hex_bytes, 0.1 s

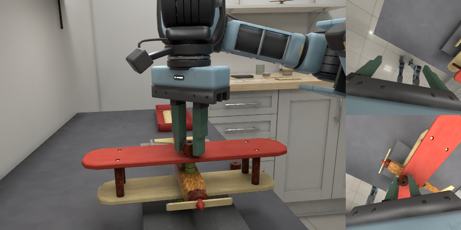R 22 142 406, -1 100 0, -78 -1 63, 24. L 219 86 177, 0 100 0, -36 0 93, 110. Base. Camera 288, -1 22 97, 100 3 0

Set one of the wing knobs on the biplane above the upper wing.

8008008007FE7FFAD1DDE800800800800800800000800800800
